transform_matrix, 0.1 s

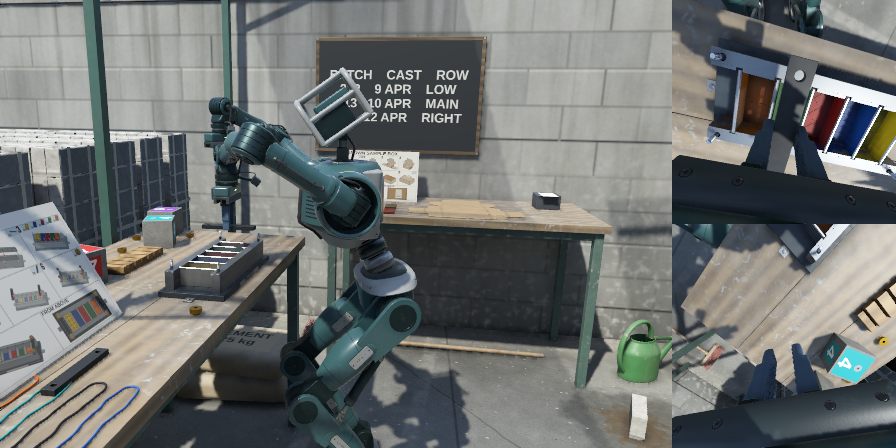R 402 -270 280, 0 0 -100, 79 62 -1, 20. L 376 16 140, -1 0 -100, 30 95 0, 26. Base. Camera 313 1560 475, -16 -96 -21, -99 16 2
right matrix: -0.616 0.788 -0.005 0.402 0.788 0.616 -0.005 -0.270 -0.001 -0.007 -1.000 0.280; gripper: 0.020
left matrix: -0.953 0.302 -0.005 0.376 0.302 0.953 0.001 0.016 0.005 -0.001 -1.000 0.140; gripper: 0.026
base: 0.000 0.000 0.000

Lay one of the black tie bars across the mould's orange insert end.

right matrix: -0.616 0.788 -0.004 0.402 0.788 0.616 -0.004 -0.269 -0.001 -0.006 -1.000 0.280
left matrix: -0.951 0.309 -0.005 0.360 0.309 0.951 0.000 -0.034 0.004 -0.002 -1.000 0.139; gripper: 0.002
